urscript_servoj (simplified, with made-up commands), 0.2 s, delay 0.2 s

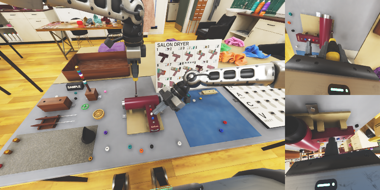R joints 93 56 -117 112 -49 44 103, 356 -107 74, -18 68 -71, -97 -25 0, 0. L joints 122 -4 -126 67 -44 74 139, 487 -28 210, 1 0 -100, 100 -7 1, 29. Torso joints 384. Base. Head -8 47. Camera 118 -11 455, 68 -9 -73, -13 -99 0
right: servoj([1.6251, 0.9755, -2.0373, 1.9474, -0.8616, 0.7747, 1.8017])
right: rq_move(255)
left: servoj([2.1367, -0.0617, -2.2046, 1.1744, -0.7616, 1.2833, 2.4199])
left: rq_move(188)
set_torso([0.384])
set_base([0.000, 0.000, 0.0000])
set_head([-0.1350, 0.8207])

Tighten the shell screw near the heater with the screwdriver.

right: servoj([1.6195, 0.9688, -2.0395, 1.9430, -0.8635, 0.7696, 1.8014])
left: servoj([2.0695, -0.0227, -2.1061, 1.1902, -0.8868, 1.3180, 1.8457])
left: rq_move(210)
set_base([0.000, 0.000, 0.0001])
